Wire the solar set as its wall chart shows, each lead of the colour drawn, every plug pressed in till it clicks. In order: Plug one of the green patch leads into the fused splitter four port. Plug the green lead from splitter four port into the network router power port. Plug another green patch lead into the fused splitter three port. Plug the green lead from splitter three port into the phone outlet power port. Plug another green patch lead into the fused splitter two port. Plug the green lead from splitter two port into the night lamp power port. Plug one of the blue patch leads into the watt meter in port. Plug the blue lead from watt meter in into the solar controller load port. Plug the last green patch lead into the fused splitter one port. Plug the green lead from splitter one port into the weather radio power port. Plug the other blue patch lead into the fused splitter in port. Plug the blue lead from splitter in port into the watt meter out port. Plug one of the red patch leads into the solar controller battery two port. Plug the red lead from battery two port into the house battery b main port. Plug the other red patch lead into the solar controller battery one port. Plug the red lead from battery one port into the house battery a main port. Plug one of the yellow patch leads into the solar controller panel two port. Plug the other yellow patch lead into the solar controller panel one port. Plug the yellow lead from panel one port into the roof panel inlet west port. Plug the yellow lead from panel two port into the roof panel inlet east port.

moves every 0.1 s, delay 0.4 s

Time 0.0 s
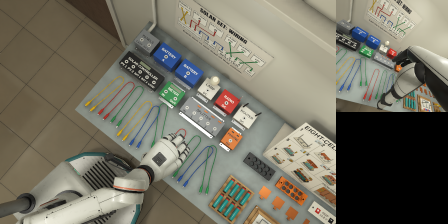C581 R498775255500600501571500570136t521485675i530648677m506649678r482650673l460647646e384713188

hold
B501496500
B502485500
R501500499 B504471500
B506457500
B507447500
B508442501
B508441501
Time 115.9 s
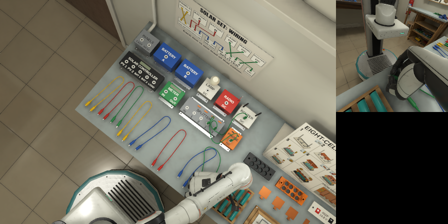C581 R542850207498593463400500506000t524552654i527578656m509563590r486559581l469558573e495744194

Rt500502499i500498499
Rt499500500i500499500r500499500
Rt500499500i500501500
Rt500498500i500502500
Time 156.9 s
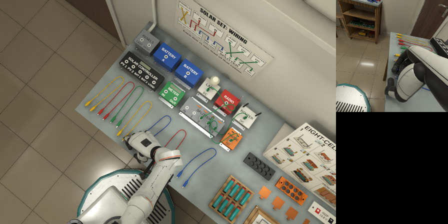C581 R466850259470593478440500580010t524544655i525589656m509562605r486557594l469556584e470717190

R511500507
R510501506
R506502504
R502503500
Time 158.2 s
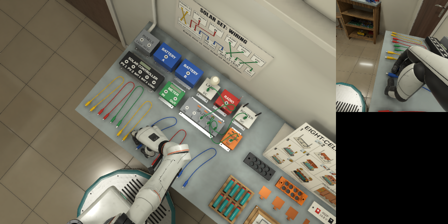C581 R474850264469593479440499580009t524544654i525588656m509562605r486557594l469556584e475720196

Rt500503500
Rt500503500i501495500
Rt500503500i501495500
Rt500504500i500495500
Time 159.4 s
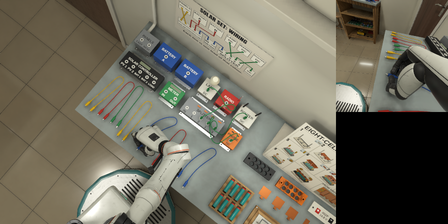C581 R474850265470593478440499580000t525553654i526579656m509562603r486557591l470556582e475721196

Rt500505498i501495498r500501497l501501498
Rt500505498i501494498m500501496r500501497l500501497
Rt500504498i500496498m500500496r500501496l500501497
Rm500500496r500501496l500501497
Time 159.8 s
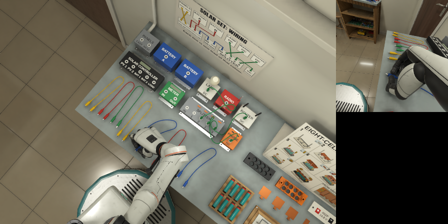C581 R471850262470593478441500580000t525553654i526579656m509562599r486558588l469556580e473719194

Ri501496498m500501496r499501497l500501497
Rr499501497
hold
Rm500501499r500501499l500500499
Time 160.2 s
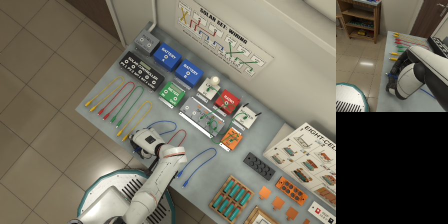C581 R470850262470593478441500580000t525553654i526578657m509563594r486559584l469558576e472719193

Rt500502499i500498499m500500499
Rt500499500i499500500m500500501r500500501l500500501
Ri500501500
Rt500498500i500502500m500500501
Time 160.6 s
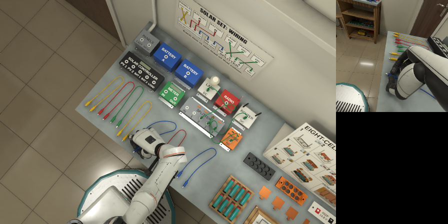C581 R470850262470593478440500580000t525553654i526578657m510564590r485560580l469559573e472719193

Rt500498500i500503500
Rt500496500i500504500
Rt500493500i499508500m500498506r500497504l502497504
Rt500495500m499499508r500496505l501499505
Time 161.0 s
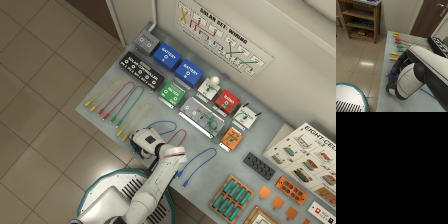C581 R470850262470593478440500580000t525552654i526579657m510564590r486560581l468559573e472719193

Rm499500509r500498509l501498507
Rm500500508l501499506
Rm500499505r500501505l501498504
Rm500500503r500500503l500500502
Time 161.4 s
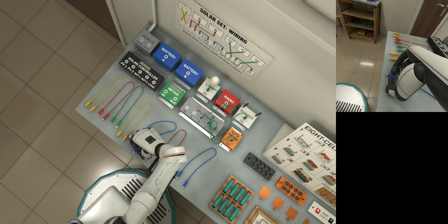C581 R470850262470593478440500580005t524547654i526585657m510563592r486559582l469558575e472719193

Rm500500502r500500502l500500502
hold
R501499500
R502499501l501500500
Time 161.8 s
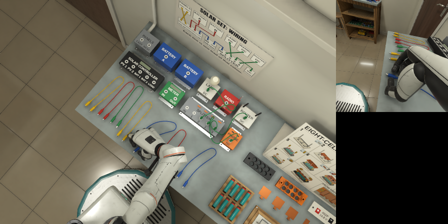C581 R470850262470593478440500580009t524545654i525589657m509562603r486557591l470556583e472719193

R503500501
R503500501
R502500501
R501502500
R500502499
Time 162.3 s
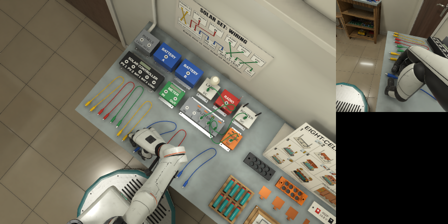C581 R471850262470593478440500580009t524545654i525589657m509562605r486557593l470556585e472719193

hold
hold
Rt500503500i500497500
Rt500505500i500495500
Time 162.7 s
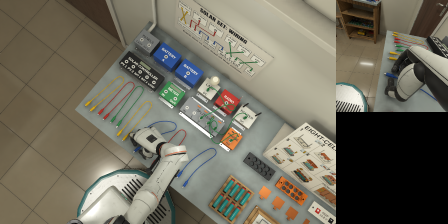C581 R472850263470593478440500580009t524545654i525589657m509562605r486557593l470556585e473720194

hold
Ri501495500
Rt500502500i501495500
hold
Rt500503500i500495500
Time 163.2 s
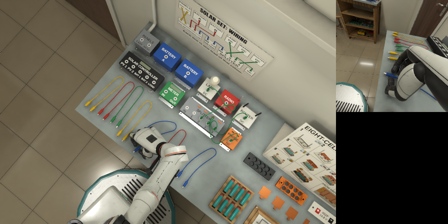C581 R472851263470593478440500580005t524547654i525586656m509562605r486557593l470556585e473720194

Ri500495500
Rt500499500i499500500
Rt500503498i500497497m500500499r500500499l500500499
Rt501507496i502493495m500500495r500500496l500500496
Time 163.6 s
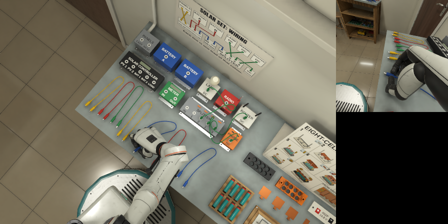C581 R472851263470593478440500580000t525550654i526581656m509562605r486557593l470556585e473720194

R500500499t501510496i502491495l501500496
Rt501507497i501493497m500500495r500500496l501501496
Rt500505499i500496499m500500496r500500496l501501496
Rt500503499i500497499m500500496r500501496
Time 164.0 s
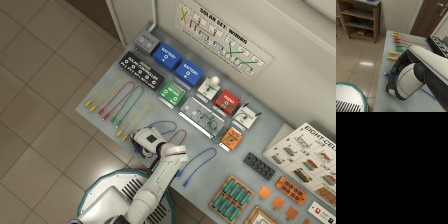C581 R472851263470593478440500580000t525551654i526579656m509562605r486557593l470556584e473720194

Rm500500496r500501496l500501497
Rt501505498i501495498m500500496r500501496l500501497
Rt500504499i500497499m500500496r500501496l500501497
R500498499500500499500m500501496l500501497
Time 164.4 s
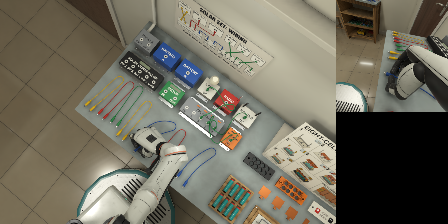C581 R472851263470593478441500580000t525552654i526578656m509562598r486557588l470557579e473720195

R499492498502500497500i501496498m500501497r499502498
R498485498505500494500m500502498r499502498l500501498
R497478497508500490500t501505498i501495498
R497474497510500486500r500502499
